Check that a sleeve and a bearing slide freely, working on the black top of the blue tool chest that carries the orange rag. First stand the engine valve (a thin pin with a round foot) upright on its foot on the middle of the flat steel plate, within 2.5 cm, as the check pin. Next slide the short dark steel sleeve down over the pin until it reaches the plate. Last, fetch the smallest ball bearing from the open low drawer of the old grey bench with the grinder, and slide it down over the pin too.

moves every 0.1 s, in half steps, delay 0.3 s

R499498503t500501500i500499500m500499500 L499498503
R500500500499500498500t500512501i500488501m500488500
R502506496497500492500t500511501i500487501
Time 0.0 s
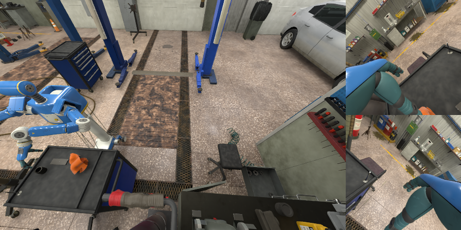C553 R129720305500600500495500400096t515488623i521606624m504606625e077712380 L252715310500600500505500600096t515512623i521394624m504394625e314705378

R507518489497502483500t500514501i500487501m500488500
R511530479495504477500t500513500i500488500m500488500
R512538474494504471500t500513500i500489500m500488500 L499496503
R514542470493504467500t500512500i500490500m500488500
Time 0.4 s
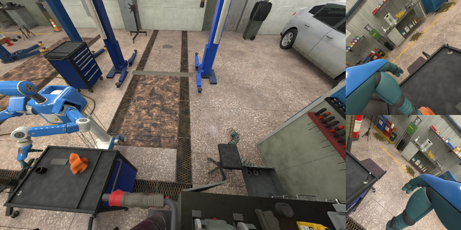C553 R130721304503600499495499400082t515498624i521594625m504596625e076713380 L252715310500600500505500600096t515512623i521394624m504394625e314705378

R516544469493504462500t500512500i500489500m500488500
R516546469493506462500t500510500i500488500m500488500
R516546469490506461500t500509500i500495500m500495500
R516546469490506461500t500502500i500495500m500495500
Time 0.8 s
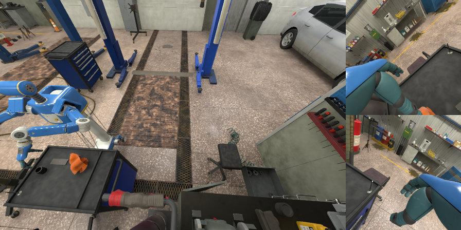C553 R133729298523597495492497400054t515513624i521581626m504582625e075721382 L252715310500600500505500600096t515512623i521394624m504394625e314705378

R516546469490506461500t500503500m500497500
R516548469493506462500t500502499i500495499e516570511
R516548469493504462500t501510498i500492498m500496499e522574510
R518548468492504460500t500501500i500501500m500499500e525572510
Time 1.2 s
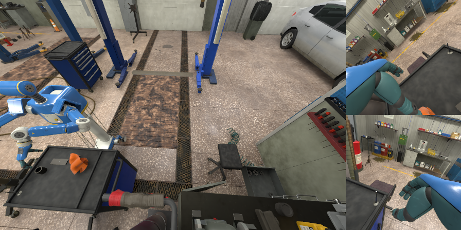C553 R137738291548587488487494401036t515521625i521572626m504573625e075732385 L252715310500600500505500600096t515512623i521394624m504394625e314705378

R518548468490506461500i500503501
R519548469491506463500i500504501
R519548469491506463500
R519548469493506462500
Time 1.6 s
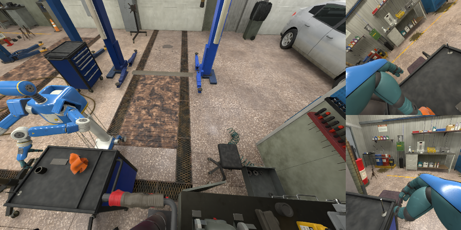C553 R142748284569570482482493402027t516526624i521568625m504570625e079746387 L252715310500600500505500600096t515512623i521394624m504394625e314705378

R520550468492506460500
R522552467493506462500
R526554467492506465500
R533558465491506468500
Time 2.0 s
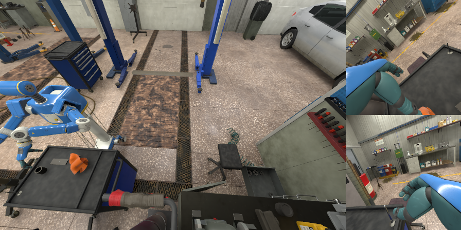C553 R146757277584549476476493403032t515524624i521570626m504570625e085758389 L252715311500600500505500600096t515512623i521394624m504394625e314705378

R542558469494504475500
R550556474497502483500
R547544480498502489500
R538532488
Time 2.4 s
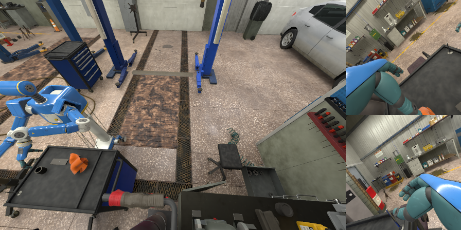C553 R152768270592527471471494404032t515524624i521570625m504570625e096769388 L252715310500600500505500600096t515512623i521394624m504394625e314705378

R522516493
hold
hold
R498496504
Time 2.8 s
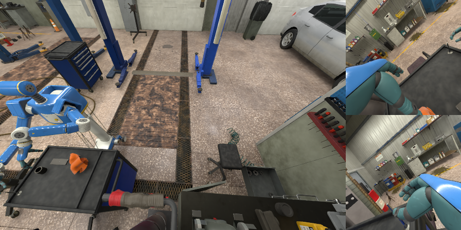C553 R160776266593520470470495405032t515524624i521570625m504570625e108774385 L252715310500600500505500600096t515512623i521394624m504394625e314705378

hold
hold
hold
R499494506
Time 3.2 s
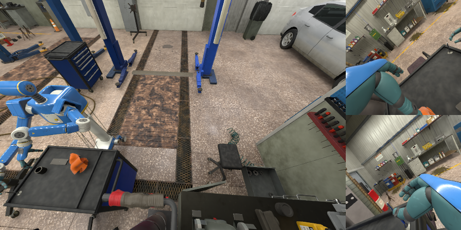C553 R161777265593521470470495405032t515524624i521570625m504570625e109774385 L252715311500600500505500600096t515512623i521394624m504394625e314705378

hold
R499494506
R498496504
hold
hold
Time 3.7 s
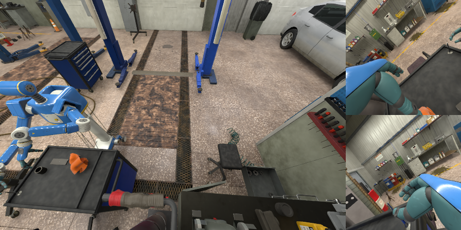C553 R161776265593521470470495405032t515524624i521570625m504570625e108774385 L252715310500600500505500600096t515512623i521394624m504394625e314705378

R509500499t500506500i500495500m500495500
R523502495
R535506492t500502500i500497500m500498500
R539506490t500504499i500497499m500498499
R536506489t500499500i500499500m500499500
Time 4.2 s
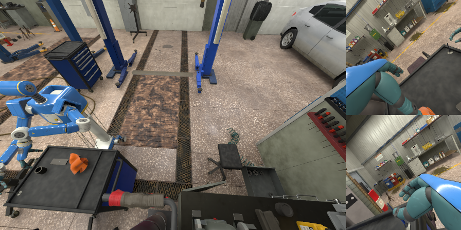C553 R161777265593521470470495405030t515524624i521569626m504569625e109774385 L252715310500600500505500600096t515512623i521394624m504394625e314705378

R531504493t500504499i500497499
R517500497t500507498i500495499m500498499
Rt501510498i500494499m500497499
Ri500495499m500497499
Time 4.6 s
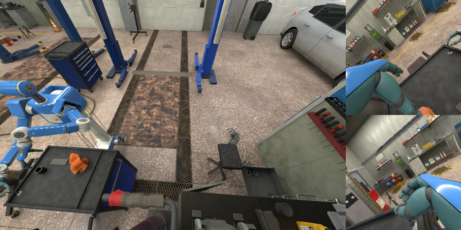C553 R168778263593521470470495405021t515529624i521565625m504565625e113774382 L252715310500600500505500600096t515512623i521394624m504394625e314705378

Rt500498502i500499501m500497501
Rt499497502i500499501m500497501
Rt499499502i500499501m500497501
Rt500503500i500496500m500495500
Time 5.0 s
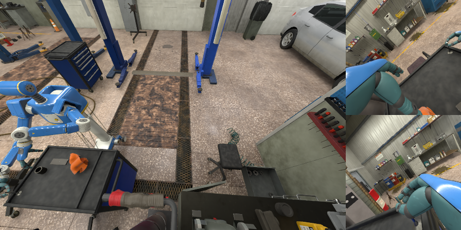C553 R171779262593521470470495405009t516537622i521559624m504563624e115774381 L252715310500600500505500600096t515512623i521394624m504394625e314705378

Rt500505500i500496500m500495500
Rt500505500i500495500m500495500
Rt499500500i500501500m500495500
Rt500501500i500499500m500499500
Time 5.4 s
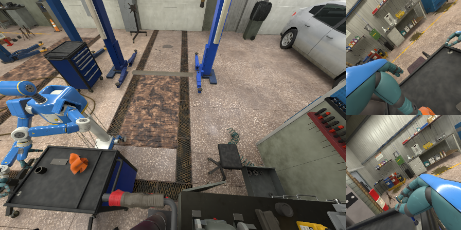C553 R171779262593521470470495405008t515535624i521558625m504559625e115774381 L252715310500600500505500600096t515512623i521394624m504394625e314705378

Rt500505498i500497499m500499499
Rt501510497i500494498m500498498
Rt501512496i499493497m500497498
hold
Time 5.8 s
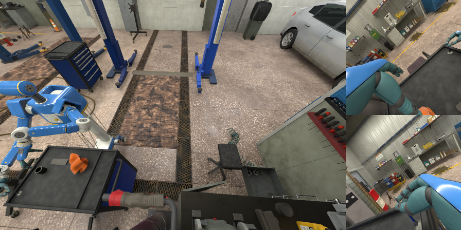C553 R171779262593521470470495405005t515536625i521556626m504555626e115774381 L252715310500600500505500600096t515512623i521394624m504394625e314705378

Ri499493498
hold
hold
R501482506e502500499
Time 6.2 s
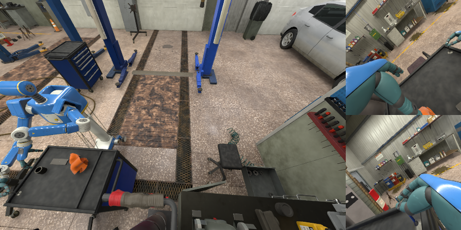C553 R171779262593521470470495405002t515538624i521555625m504555625e115774381 L252715310500600500505500600096t515512623i521394624m504394625e314705378

R504462510
R508430516
R514410526498498501500
R530410547498492501500
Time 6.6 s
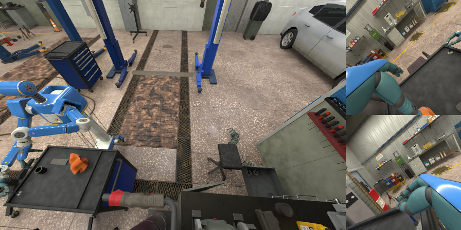C553 R171778262593521470470495405002t515538624i521555626m504555625e115774381 L252715310500600500505500600096t515512623i521394624m504394625e314705378

R544430567500484500500e490506514
R558460582501478497500e495516522
R566480591499474498500e494518525
R569496596500474500500
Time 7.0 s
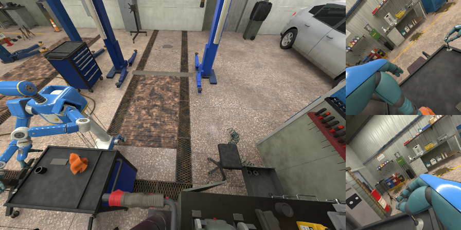C553 R174764267593521471472494404002t515538624i521555626m504555625e109772382 L252715310500600500505500600096t515512623i521394624m504394625e314705378

R569496596500472500500
R568496594500472500500
R568498594500472500500
R569498596499472498500
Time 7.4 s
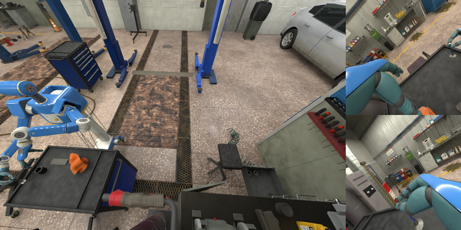C553 R187759284597521486487495401002t515538624i521555626m504555625e108775387 L252715310500600500505500600096t515512623i521394624m504394625e314705378

R570498597499472498500e511516514
R569498596500472500500e516516511
R566500591500474500500
R554516575500480500500
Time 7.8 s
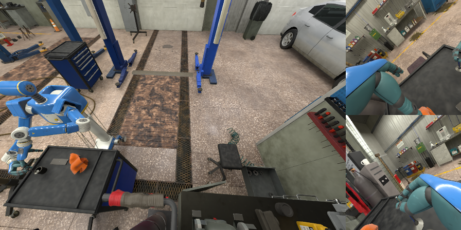C553 R201759303598521504506495400002t515538624i521555626m504555625e107778390 L252715310500600500505500600096t515512623i521394624m504394625e314705378

R539532556500486500500
R525548536
R516556525
R509554518
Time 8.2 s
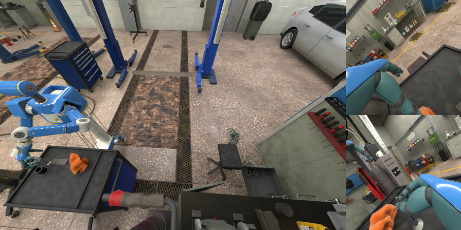C553 R214760321596521521522495403002t515538624i521555626m504555625e110781393 L253715310500600500505500600096t515512623i521394624m504394625e314705378

R504540514
R501522509
hold
hold
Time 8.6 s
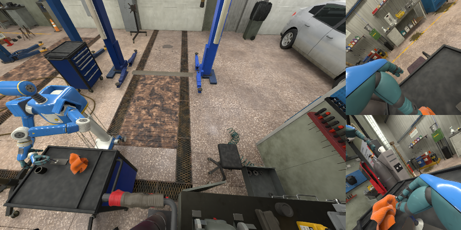C553 R219771327595521524525495403002t515538624i521555626m504555625e112784398 L253715310500600500505500600096t515512623i521394624m504394625e314705378

hold
hold
hold
hold
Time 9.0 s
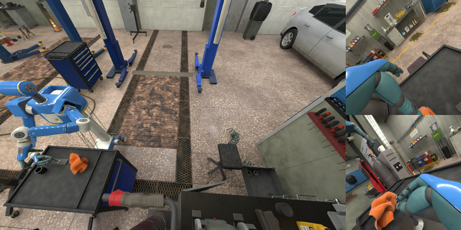C553 R219774327595521524525495403002t515538624i521555626m504555625e112785399 L253715310500600500505500600096t515512623i521394624m504394625e314705378

R497496502
hold
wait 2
R499502503502500499500
R499506503503500501500
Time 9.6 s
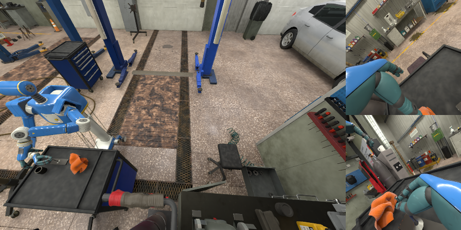C553 R219774327595521524525495403002t515538624i521555626m504555625e112785399 L253715310500600500505500600096t515512623i521394624m504394625e314705378

R499508503
R498508504t501508498i500495498
Rt500503499i500498499m500499499
Rt500499500i500501500m500501500
Rt500497500i500503500m500504500
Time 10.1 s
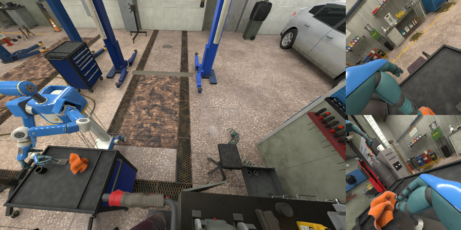C553 R219776327595521524525496403002t515538624i521555626m504555625e112785399 L253715310500600500505500600096t515512623i521394624m504394625e314705378

Rt500495500i500505500m500505500
Rt500486500i500515500m500513500
Rt500489500i500513500
Ri500509500
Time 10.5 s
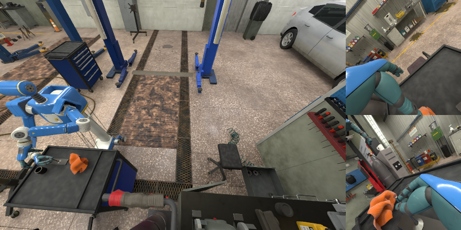C553 R219777327595521524525496403005t515536624i521556626m504557625e112785400 L253715310500600500505500600096t515512623i521394624m504394625e314705378

Ri500502500
hold
hold
hold
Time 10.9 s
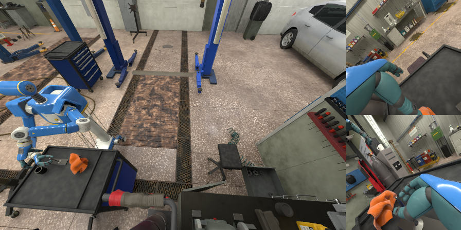C553 R219777327595521524525496403029t515525624i521570626m504569625e112785400 L253715310500600500505500600096t515512623i521394624m504394625e314705378

R493484500t500495500i500505500m500505500
R485468498t500483500i500517500m500516500
R472448494499500506500t500476500i500524500m500520501e484484482
R465440489497500514500m500519500
R466450483494500525500
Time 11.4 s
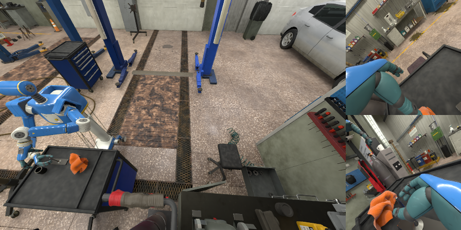C553 R218775327595521524525496403035t515522624i521572626m504572625e112785399 L253715310500600500505500600096t515512623i521394624m504394625e314705378

R472470482492502533500m500506499
R477484482492502536500
R479492482493502538500
R482496483491500539500
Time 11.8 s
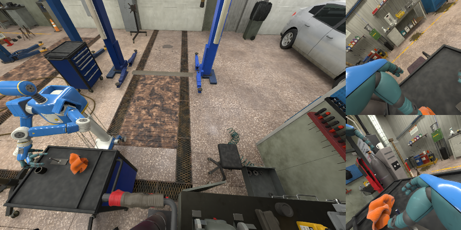C553 R212766324592533523526497403078t515500625i521594626m504593626e107780394 L252715311500600500505500600096t515512623i521394624m504394625e314705378

R482496483491500539500
R482496483491502539500
R480496484489502540500
R483496485489502540500e505458459
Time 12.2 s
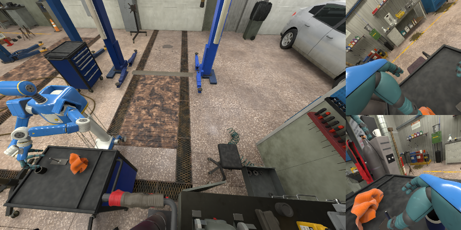C553 R208766320580557520525498403080t515500624i521594626m504595625e103772385 L252715310500600500505500600096t515512623i521394624m504394625e314705378

R483496485489500540500
R485498483492502540500
R485498483492502540500
R485500483491502539500
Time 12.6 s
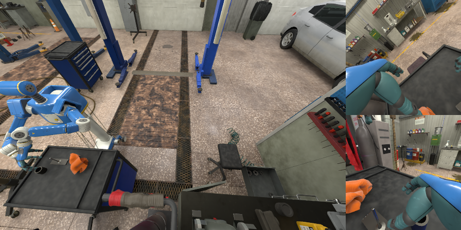C553 R204767316562577514524498403080t515500624i521594626m504595625e103763377 L252715310500600500505500600096t515512623i521394624m504394625e314705378

R485502483491500539500
R485506483491500539500
R485506483491502539500
R484510486492502536500e526476477
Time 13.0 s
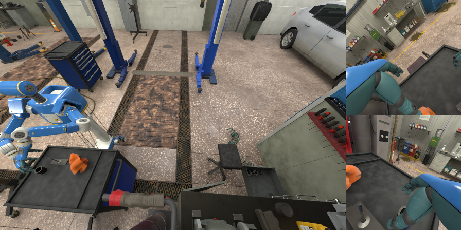C553 R201767312542590510524499403080t515500624i521594626m504595625e105753369 L252715310500600500505500600096t515512623i521394624m504394625e314705378

R485516488492500533500e523480481
R488528489494500528500e520490487
R489536490493500523500
R492542495495500515500
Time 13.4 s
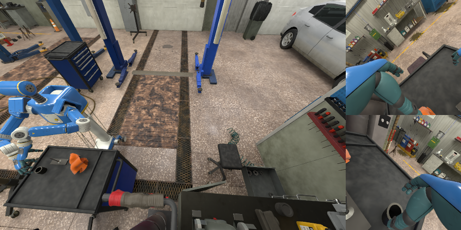C553 R197770308514599504523500403080t515500624i521594626m504595625e109746363 L253715310500600500505500600096t515512623i521394624m504394625e314705378

R494536499
R497522502
hold
hold
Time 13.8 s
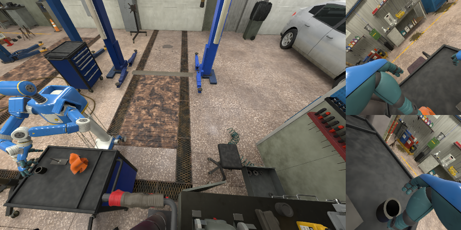C553 R195778306500600500523500403080t515500624i521594626m504595625e112745361 L253715310500600500505500600096t515512623i521394624m504394625e314705378

hold
R499508503t500505500i500496500m500495500
R498520501501502502500
R497532502
R497536502t500503500
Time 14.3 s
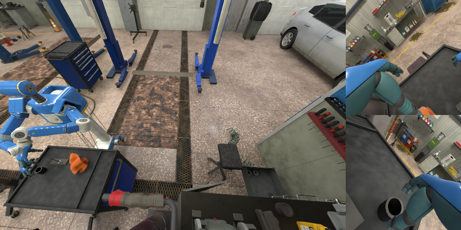C553 R195780306501600500523500403080t515500624i521594626m504595625e112746362 L252715310500600500505500600096t515512623i521394624m504394625e314705378

R499536503t501509500i500495500m500497500
R498528501t501500500i500499500m500499500
R498514504t500498500
R497502502m500501500
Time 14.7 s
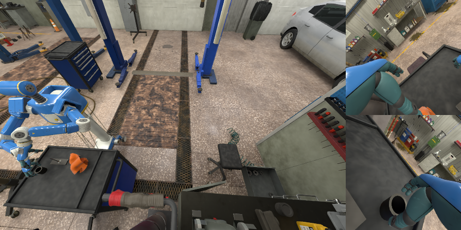C553 R195786306500600501522501403071t515504624i521590626m504590625e112748363 L253715310500600500505500600096t515512623i521394624m504394625e314705378

hold
Rt500505500i500497500m500495500
Rt500505500
Ri500496500
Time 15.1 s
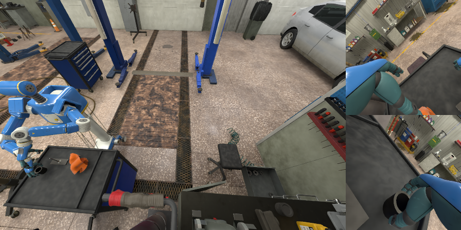C553 R195790306500600500522501403069t515505624i521589626m504589625e112750364 L252715310500600500505500600096t515512623i521394624m504394625e314705378

Rt500504500i500496500m500495500
Rt500499500i500496500m500495500
Rt500499500i500496500m500495500
Ri500496500m500495500
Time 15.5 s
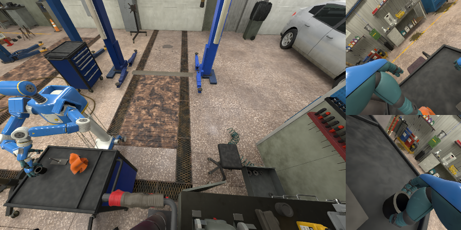C553 R195790306500600500522501403061t515509624i521586626m504584625e112750364 L253715310500600500505500600096t515512623i521394624m504394625e314705378

Ri500496500m500495500
Ri500495500m501500500
Ri500495500m500501500
Ri500494500
Rt500506500i500496500m500498500
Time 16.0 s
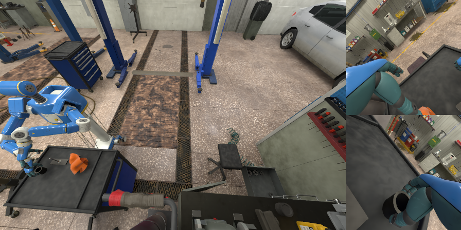C553 R195790305500600500522500403057t515508624i521581626m504578625e112750363 L253715310500600500505500600096t515512623i521394624m504394625e314705378

Rt501519499i500490498m500493499
Rt502531496i500484496m500490498
Rt502532494i499481495m500490497
Rt502533493i499479495m500489497
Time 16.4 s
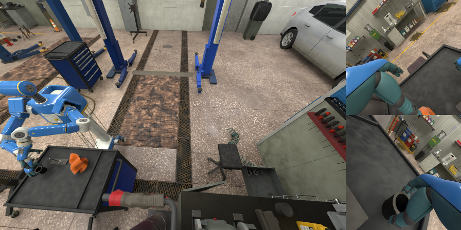C553 R195790305500600500522500403056t515507624i521576626m504579625e112750363 L253715310500600500505500600096t515512623i521394624m504394625e314705378

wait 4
R499482503e503500498
R500462504e503490493
R501428506e505474485
R501402506e506458480
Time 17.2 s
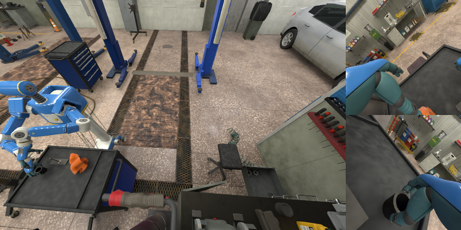C553 R195790306500600500522500403050t515511624i521576625m504576625e112750364 L252715310500600500505500600096t515512623i521394624m504394625e314705378

R505384508e510448475
R511380514500498500500e516446473
R525388529500494500500
R544402543500490500500
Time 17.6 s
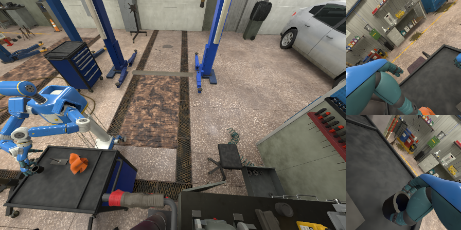C553 R195779306500600501522501402051t515511624i521576625m504576625e113746361 L252715310500600500505500600096t515512623i521394624m504394625e314705378

R565434558498488501500
R579464569498484501500
R582490574500484500500e559504489
R572502566499486498500
